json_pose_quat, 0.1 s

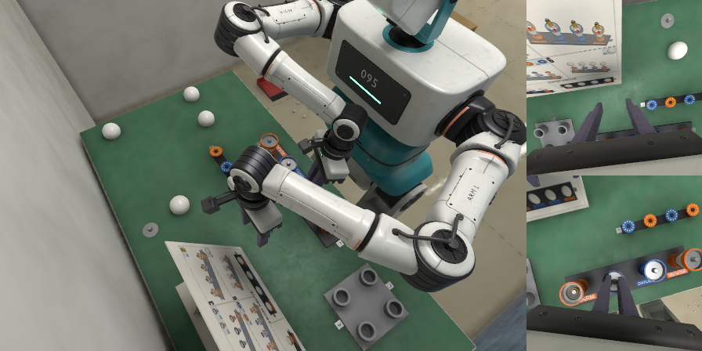R 283 33 90, 18 -8 -98, -39 -92 0, 15. L 490 80 148, 0 0 -100, 0 -100 0, 54. Base. Camera 639 329 848, -30 -44 -85, -84 54 1
{"right": {"position": [0.283, 0.033, 0.090], "rotation": [0.021, 0.975, -0.200, 0.097], "gripper": 0.015}, "left": {"position": [0.490, 0.080, 0.148], "rotation": [0.001, -1.000, 0.000, 0.001], "gripper": 0.054}, "base": [0.000, 0.000, 0.000]}

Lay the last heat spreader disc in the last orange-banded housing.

{"right": {"position": [0.282, 0.033, 0.093], "gripper": 0.026}}
